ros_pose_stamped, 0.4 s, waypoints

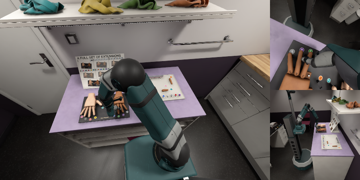R 414 257 51, 55 -23 -80, -75 28 -59, 0, tips 53 37 120, 21 47 122, 6 40 64. Base. Head -9 52. Camera 15 162 781, 61 -9 -78, -15 -99 0
pose: {position: {x: 0.4139, y: 0.2572, z: 0.0510}, orientation: {x: -0.541, y: 0.781, z: -0.263, w: 0.170}}
gripper: {position: 0.0000}
thumb: {thumb_x: 0.0534, thumb_y: 0.0372, thumb_z: 0.1199}
index: {index_x: 0.0206, index_y: 0.0474, index_z: 0.1215}
middle: {middle_x: 0.0059, middle_y: 0.0400, middle_z: 0.0635}
base: {forward: 0.0000, left: 0.0000, turn_left: 0.000}
head: {pan: -0.151, tilt: 0.902}

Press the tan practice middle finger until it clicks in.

pose: {position: {x: 0.4133, y: 0.2588, z: 0.0789}, orientation: {x: -0.539, y: 0.782, z: -0.263, w: 0.170}}
thumb: {thumb_x: 0.0533, thumb_y: 0.0374, thumb_z: 0.1197}
index: {index_x: 0.0206, index_y: 0.0482, index_z: 0.1215}
base: {forward: 0.0001, left: 0.0000, turn_left: -0.001}
head: {pan: -0.148, tilt: 0.901}
